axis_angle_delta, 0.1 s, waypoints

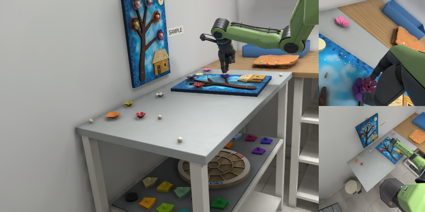R 447 -485 61, 2 1 -100, -10 -100 -1, 16, tips 15 25 124, 15 68 126, 6 43 71, -10 40 64. Base. Camera 134 903 379, 41 -85 -32, -91 -40 -10

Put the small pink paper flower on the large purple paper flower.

position: 0.1 -0.2 -0.6; rotation: 0.12 -0.15 0.98 0.6; gripper: 1.2; thumb: 0.0 0.2 0.0; index: 0.0 -0.2 -0.1; middle: 0.0 0.0 0.1; ring: 0.0 0.0 0.0
base: 0.0 0.0 0.0
